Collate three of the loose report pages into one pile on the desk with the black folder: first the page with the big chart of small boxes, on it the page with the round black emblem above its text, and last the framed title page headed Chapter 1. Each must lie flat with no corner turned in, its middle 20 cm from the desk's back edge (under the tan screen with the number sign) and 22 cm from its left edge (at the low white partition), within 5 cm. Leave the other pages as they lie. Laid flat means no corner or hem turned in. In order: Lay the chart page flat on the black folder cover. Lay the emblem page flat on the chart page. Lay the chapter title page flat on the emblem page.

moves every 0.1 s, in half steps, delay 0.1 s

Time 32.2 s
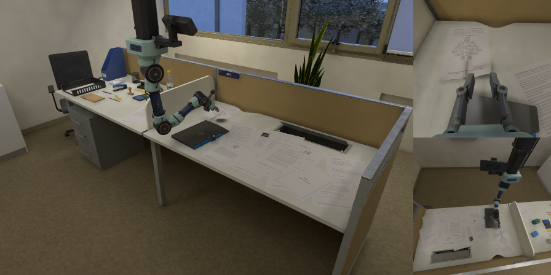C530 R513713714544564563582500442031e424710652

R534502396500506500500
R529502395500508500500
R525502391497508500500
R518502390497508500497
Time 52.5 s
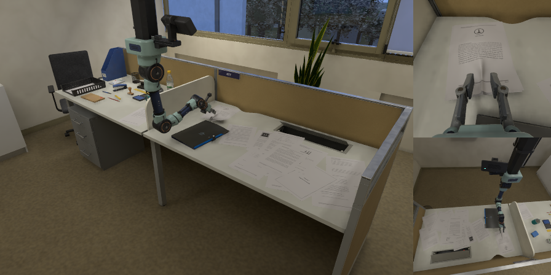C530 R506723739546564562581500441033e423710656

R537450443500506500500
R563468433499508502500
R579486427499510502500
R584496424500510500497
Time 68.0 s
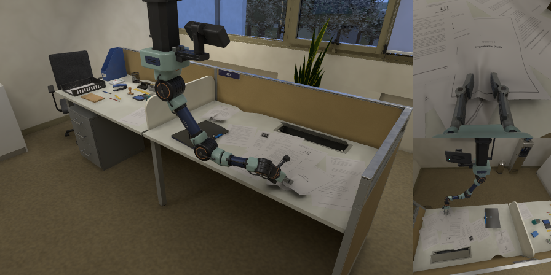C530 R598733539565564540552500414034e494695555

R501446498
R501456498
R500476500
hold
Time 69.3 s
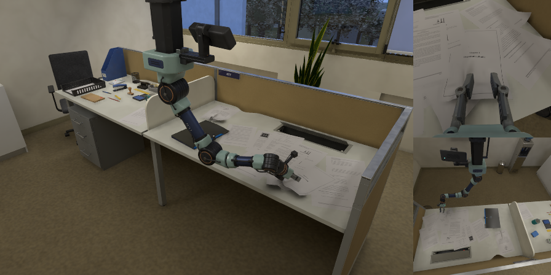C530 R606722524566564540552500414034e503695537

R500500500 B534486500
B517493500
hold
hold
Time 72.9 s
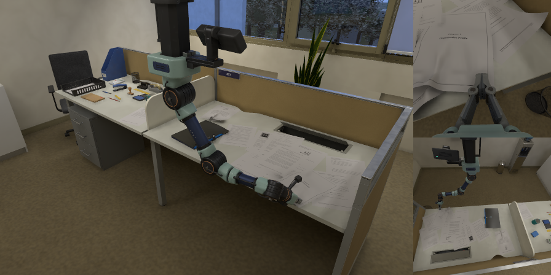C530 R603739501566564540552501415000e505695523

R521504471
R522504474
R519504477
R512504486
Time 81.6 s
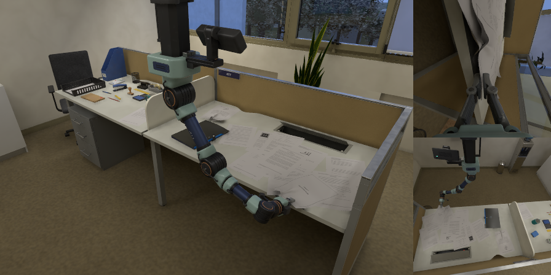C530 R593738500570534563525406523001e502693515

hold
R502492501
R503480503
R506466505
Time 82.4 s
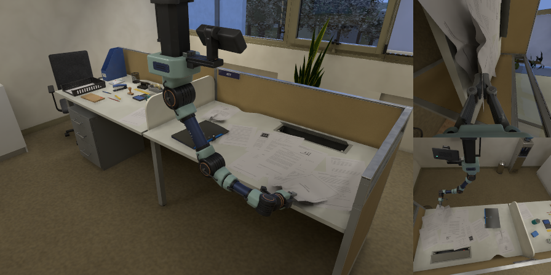C530 R595726502570535563526406523001e500695519

R506458505
R506472502
hold
R500496500500500500500
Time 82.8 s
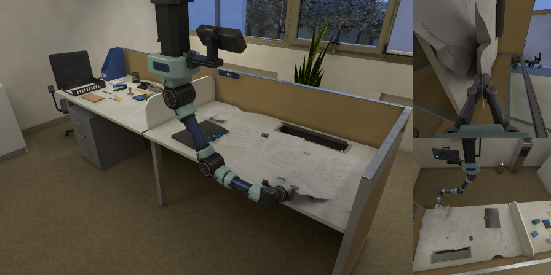C530 R596720503570534563525406523001e500695519

hold
hold
hold
hold
R506488508499500502500
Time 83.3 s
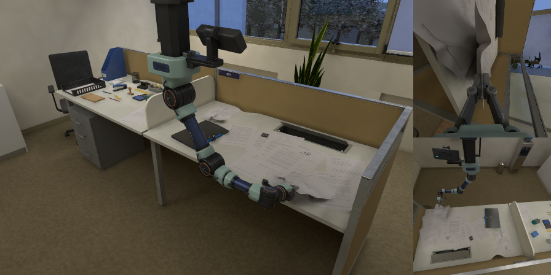C530 R596720503570534563525406523001e500695519

R514470514497500503500
R525450523495500506500
R533436530495500506500
R537426534494500508500
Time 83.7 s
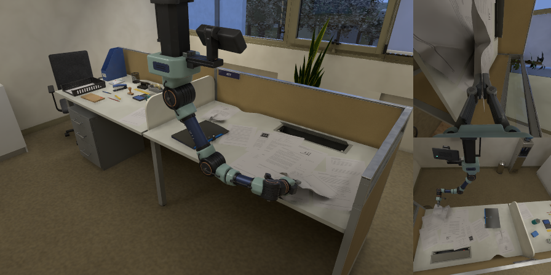C530 R600711507569539562529408526001e502695521

R537422534494500508500
R536420532494498508500
R534420531494498508500
R533418530492500506500
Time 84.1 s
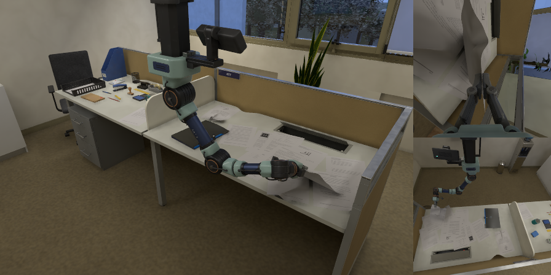C530 R608695514566546560534411530001e510691521

R529416527492500506500
R525414523494500508500
R522412521494500508500
R522414521494500508500
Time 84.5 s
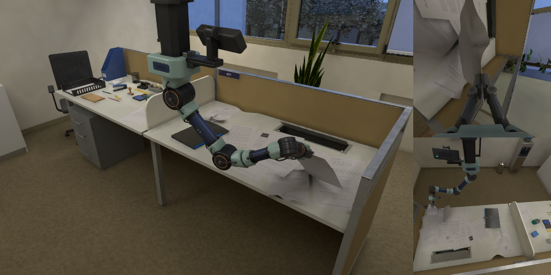C530 R613677519563552557539415535001e519684520

R520420519494500508500
R516436516495498506500
R511452509
R505476507499500502500
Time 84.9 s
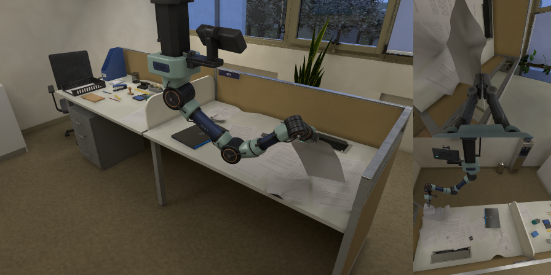C530 R617663522561557555543418538001e527675519

hold
R500500500
hold
hold
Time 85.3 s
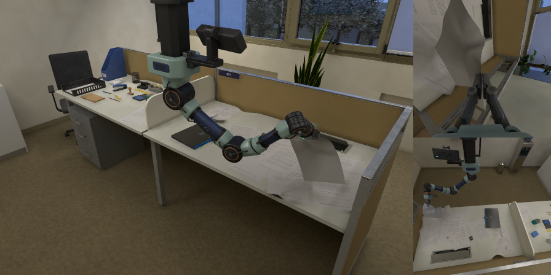C530 R617662522561557555543418538001e527675519

hold
hold
hold
hold
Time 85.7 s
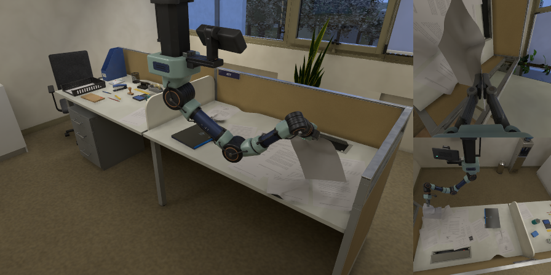C530 R617662522561557555543418538001e527675519

hold
hold
hold
hold
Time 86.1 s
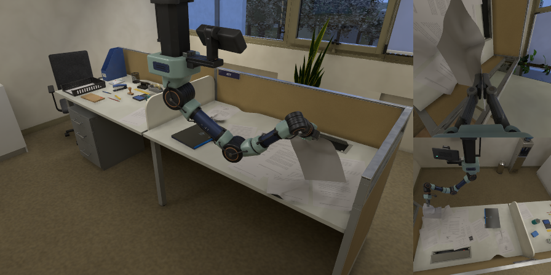C530 R617662522561557555543418538001e527675519

hold
B499500500
B496502500
B489505500
B480508500
B470512500
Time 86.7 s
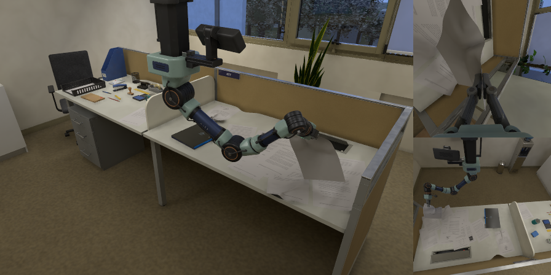C530 R615662526561557555543418538001e525675523

B462516500
B455519500
B449521500
B444523500
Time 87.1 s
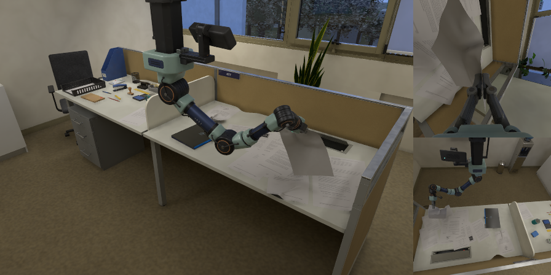C530 R606662543561557555543418538001e517675541

B440525500
B436527499
B434527499
B432528500
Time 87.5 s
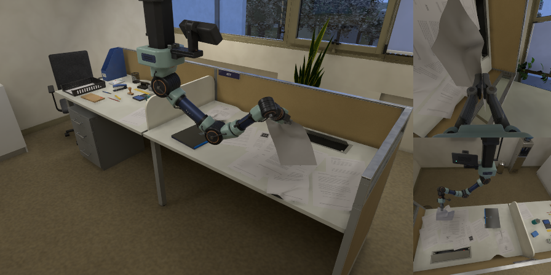C530 R594662569561557555543418538001e504675566

B434527500
B436527500
B437526500
B442524500
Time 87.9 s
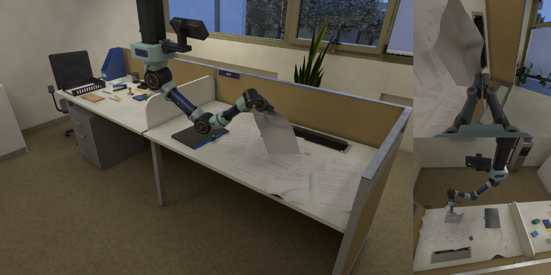C530 R581662596561557555543418538001e491675593

B447522500
B454519500
B462516500
B468513499
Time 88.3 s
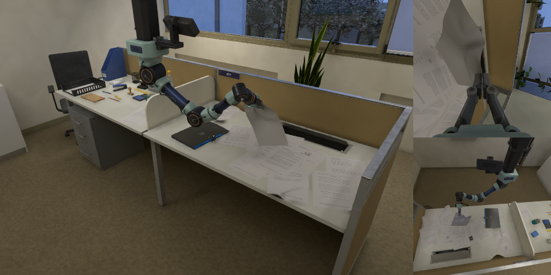C530 R571662615561557555543418538001e482675612

B476510499
B486506500
hold
hold
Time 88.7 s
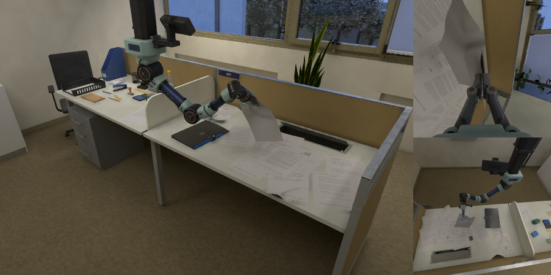C530 R568662621561557555543418538001e479675619

hold
hold
hold
hold
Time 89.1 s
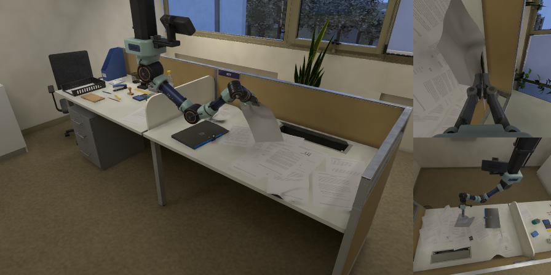C530 R568662621561557555543418538001e479675618

hold
hold
hold
hold
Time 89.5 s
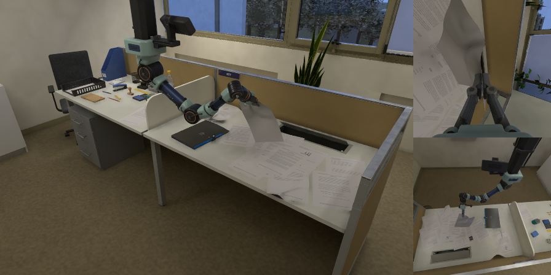C530 R568662621561557555543418538001e479675618

R504500511
R510498526
R515498544500498500500
R521498559
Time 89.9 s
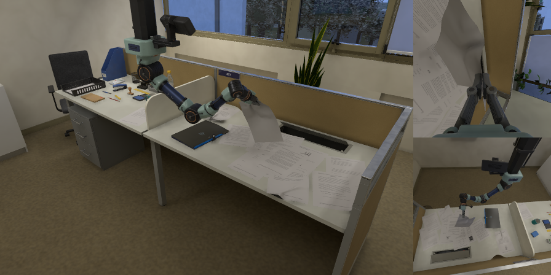C530 R570662626561557555543418538001e480675621

R524498574500498500500
R526496591500498500500
R525496601500498500500
R523496607500496500500
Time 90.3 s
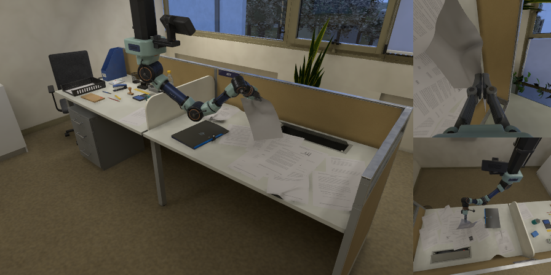C530 R575661643560558556542418539001e483675630

R519496609
R514496608500496500500
R509496611
R507496610500498500500
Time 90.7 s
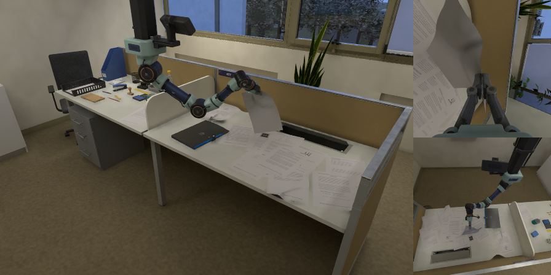C530 R579661666558558557542418540001e486675642

R502496611500498497500
R500496609501496498500
R494496607500496500500
R492496607
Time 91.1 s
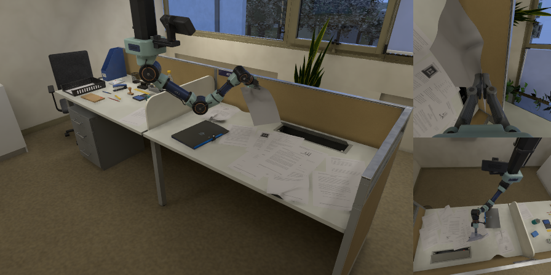C530 R580660689557557559540418541001e487675654

R486496611500498500500
R485496609500496500500
R480496606
R477496606500496500500
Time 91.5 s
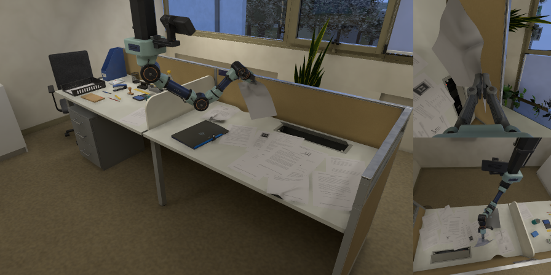C530 R577659712556558560540418542001e486674666

R470496608
R469496607501498498500
R464496606501498498500
R461496603500496500500
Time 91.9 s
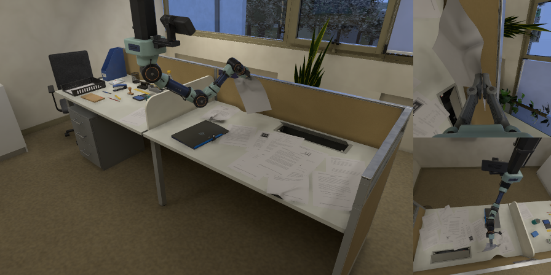C530 R571659734555557561539418542001e483674677

R459496603500496500500
R455496601
R451498597500496500500
R447498592
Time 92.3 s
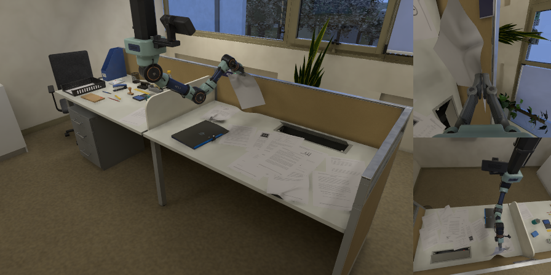C530 R562658755553558562538418543001e479672689

R447502586500496500500
R445506582
R445508579499496502500
R446512575
